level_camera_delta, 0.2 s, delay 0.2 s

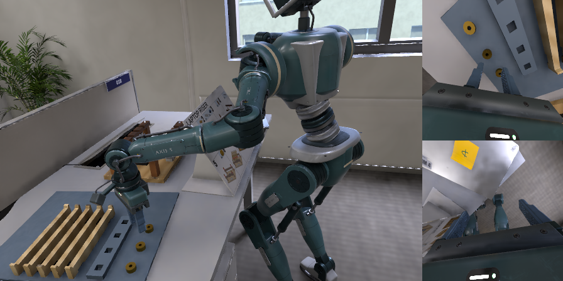R 213 396 1395, 0 100 0, 76 0 64, 110. L -244 527 632, 0 100 1, -61 -1 79, 40. Base. Camera 605, -4 43 90, 100 9 0

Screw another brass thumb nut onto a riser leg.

L500506479499473500500 B500500500
